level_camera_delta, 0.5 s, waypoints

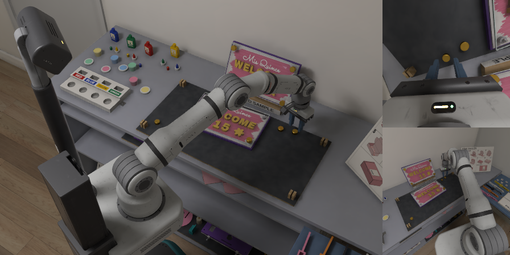R 361 1434 1280, 0 100 0, -66 0 75, 36. Base. Camera 1487, -3 74 67, 100 5 0

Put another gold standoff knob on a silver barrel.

R500529500500500500500 B500500500
